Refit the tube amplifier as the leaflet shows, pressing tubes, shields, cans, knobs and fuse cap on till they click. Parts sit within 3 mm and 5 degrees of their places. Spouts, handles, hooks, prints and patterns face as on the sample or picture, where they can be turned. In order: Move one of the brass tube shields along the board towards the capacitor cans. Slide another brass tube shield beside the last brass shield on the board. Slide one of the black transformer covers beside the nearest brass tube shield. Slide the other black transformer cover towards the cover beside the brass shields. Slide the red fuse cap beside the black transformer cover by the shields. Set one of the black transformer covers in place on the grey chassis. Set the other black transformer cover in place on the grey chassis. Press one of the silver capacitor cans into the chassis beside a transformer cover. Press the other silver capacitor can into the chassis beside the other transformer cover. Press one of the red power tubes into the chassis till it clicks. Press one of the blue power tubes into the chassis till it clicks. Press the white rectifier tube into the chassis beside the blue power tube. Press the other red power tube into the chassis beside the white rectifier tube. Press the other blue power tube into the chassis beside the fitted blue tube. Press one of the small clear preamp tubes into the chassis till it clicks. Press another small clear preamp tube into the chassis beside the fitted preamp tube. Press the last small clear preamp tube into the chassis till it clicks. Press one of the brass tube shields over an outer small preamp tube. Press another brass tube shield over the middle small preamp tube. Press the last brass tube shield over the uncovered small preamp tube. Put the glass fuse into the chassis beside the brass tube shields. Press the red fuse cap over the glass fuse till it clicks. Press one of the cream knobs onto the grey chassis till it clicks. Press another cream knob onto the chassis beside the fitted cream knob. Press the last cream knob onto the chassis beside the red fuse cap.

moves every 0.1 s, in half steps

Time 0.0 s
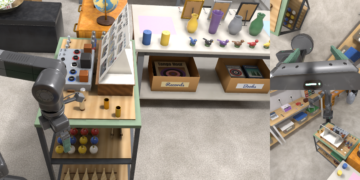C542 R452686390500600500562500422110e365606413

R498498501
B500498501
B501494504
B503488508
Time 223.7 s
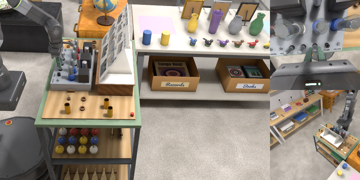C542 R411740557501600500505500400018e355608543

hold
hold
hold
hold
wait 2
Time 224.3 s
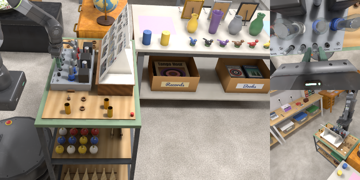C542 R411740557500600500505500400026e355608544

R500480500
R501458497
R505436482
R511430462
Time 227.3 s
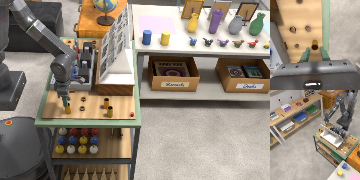C542 R434743487500600500506500400037e379616517

hold
hold
hold
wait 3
R499512498
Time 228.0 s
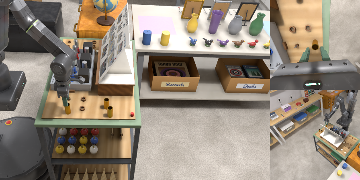C542 R434743488500600500506500400037e379616517

R499524498
R500534500
R498536501
R498532501
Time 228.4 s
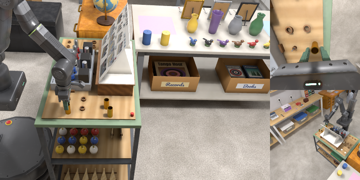C542 R434751487500600500506500400037e383619516

R498526501
R498514501
hold
hold
R498498501498500501476
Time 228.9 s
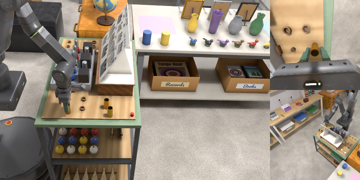C542 R434754487500600500506500400037e386621516

hold
hold
hold
hold
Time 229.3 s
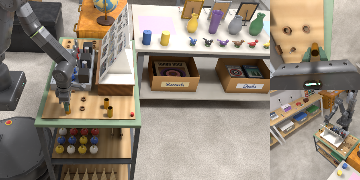C542 R434753487499600499506499400027e386621516

hold
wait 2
R495484509
R492470520
R482460546
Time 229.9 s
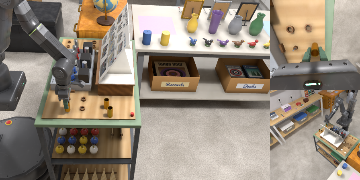C542 R433750490499600499506499400027e383619517

R475460572
R471458587
R470458590
R468456591502500499500
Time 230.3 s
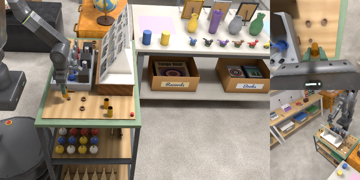C542 R427741508500600499506499400027e372612526

R468458591
R468458591
R470458590
R470458590
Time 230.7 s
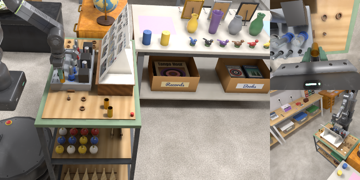C542 R421733525500600499506499400027e358608533

R470458590
R470458590
R470458590
R471460587
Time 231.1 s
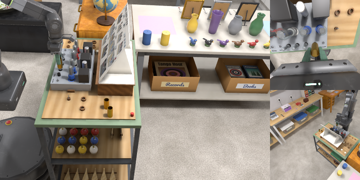C542 R414723546500600499506499400027e345605535

R473468579
R482492555
R491514528
R498518510
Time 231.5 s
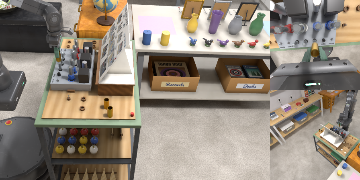C542 R411723556500600500506500400027e342605536

hold
hold
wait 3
R501500497
hold
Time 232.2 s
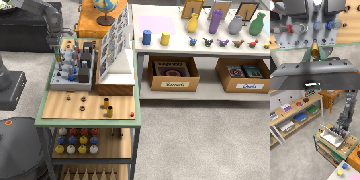C542 R411723556500600500506500400027e343605537

hold
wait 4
R500508500
R498518501
R498526501
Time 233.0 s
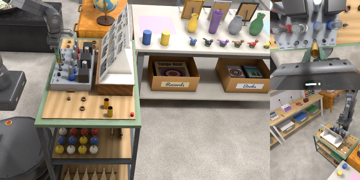C542 R411725556500600500506500400027e344605537

R500528500
R500536500
R500542500
R500542500
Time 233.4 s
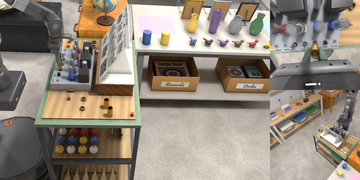C542 R411731557500600500506500400027e350606541

R499536498
R499530498
R499524498
R500522500
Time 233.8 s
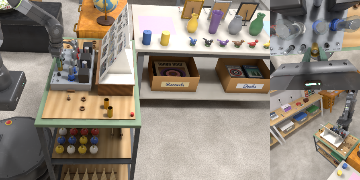C542 R411739556500600500506500400027e355608544

R500522500
R500524500
hold
hold
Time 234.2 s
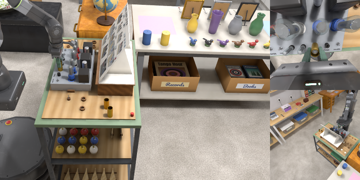C542 R411740557500600500506500400027e356608544

hold
R500512500
R500504500500500500510
R499502498500500500506
hold
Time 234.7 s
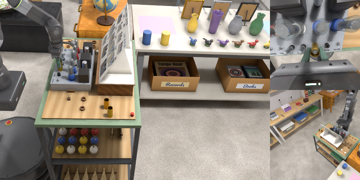C542 R411740556500600500506500400037e355608544

hold
R498498501
hold
R500498500
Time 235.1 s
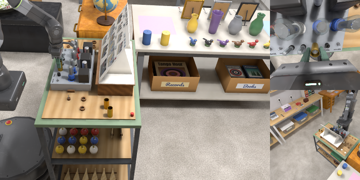C542 R411740557500600500506500400033e355608544

hold
hold
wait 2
R499480498
R499458498
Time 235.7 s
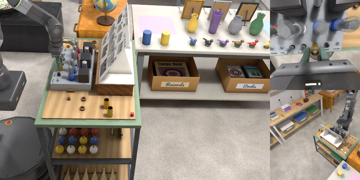C542 R411738557500600500506500400033e354608543

R499430498
R504414494
R525418477
R546438458
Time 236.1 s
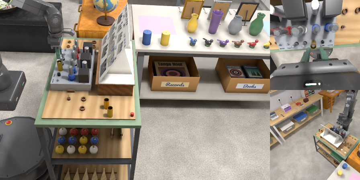C542 R414721553500600500506500400033e344605536

R565472440
R576498431
R578512427
R578516427498500501505
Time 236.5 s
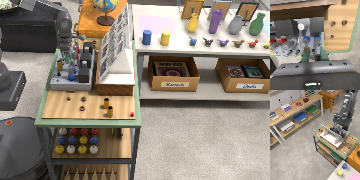C542 R430720539500600500506500400033e353607536

R578516427
R578514427
R578514427
R576514428
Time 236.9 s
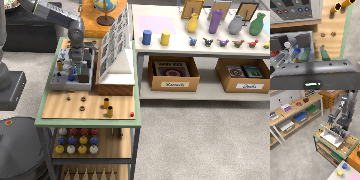C542 R447723523499600500506500400038e369612533

R577514430
R576514428
R576514428499502498500
R576512428
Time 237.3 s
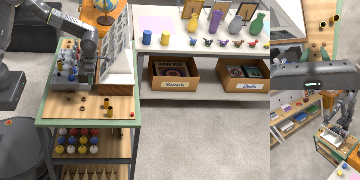C542 R464726508499600500505500400038e385619528

R575512429499500498500
R576514428
R577516430
R573522434
